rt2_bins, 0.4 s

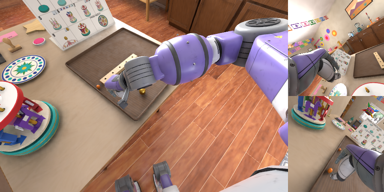R 437 3 784, 0 0 -100, 77 63 0, 19, tips 15 23 125, 15 71 125, 6 43 74, -10 41 66. L 519 362 1039, 43 -24 -87, -76 42 -50, 10, tips 15 -34 125, 21 -60 126, 4 -59 125, -12 -60 122. Base. Head -18 59. Camera 174 -21 1204, 48 -16 -86, -31 -95 0

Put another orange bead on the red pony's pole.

0 128 128 121 128 128 128 204 128 128 128 128 128 128 128 128 128 128 128 128 128 128 128 128 128 128 227 128 128 128 128 128 128 128 128 128 128 128 128 128 128 128 128 128
